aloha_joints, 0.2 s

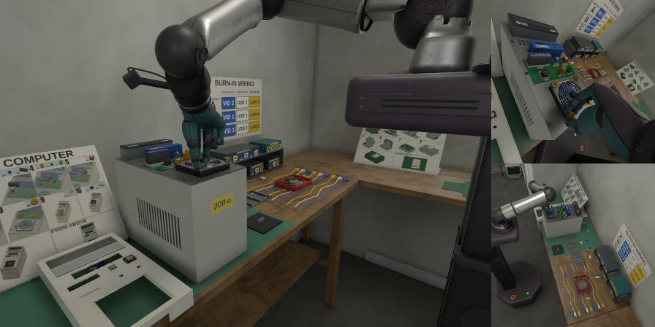R joints -6 75 64 102 88 -97 -19, 412 254 273, 0 0 -100, 54 -84 0, 8, tips 16 34 125, 24 55 125, 6 58 124, -10 43 56, -22 42 51. Torso joints 895. Base. Camera -26 614 422, 63 -73 -26, -76 -65 0
[-0.100, 1.302, 1.126, 1.777, 1.540, -1.695, -0.334, 0.08, 0.016, 0.034, 0.125, 0.024, 0.055, 0.125, 0.006, 0.058, 0.124, -0.010, 0.043, 0.056, -0.022, 0.042, 0.051, 0.895, 0.000, 0.000, 0.000]

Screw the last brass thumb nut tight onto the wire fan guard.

[-0.157, 1.317, 1.075, 1.520, 1.915, -1.757, 0.062, 0.00, 0.015, 0.048, 0.120, 0.023, 0.054, 0.125, 0.006, 0.048, 0.119, -0.010, 0.044, 0.055, -0.021, 0.042, 0.051, 0.895, 0.000, 0.000, 0.000]
